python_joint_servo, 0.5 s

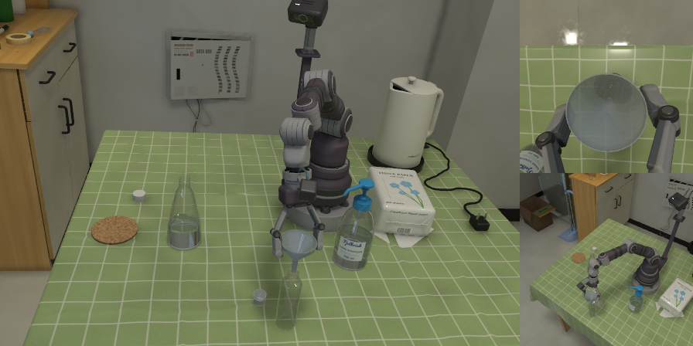R joints -54 44 22 57 11 66 -47, 137 357 184, -8 30 -95, 97 25 0, 60. Camera 310 964 680, -14 -85 -50, -99 11 9
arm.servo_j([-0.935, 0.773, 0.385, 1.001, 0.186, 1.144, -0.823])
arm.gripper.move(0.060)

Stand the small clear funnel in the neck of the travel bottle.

arm.servo_j([-0.907, 0.806, 0.403, 1.126, 0.169, 0.993, -0.823])
arm.gripper.move(0.057)
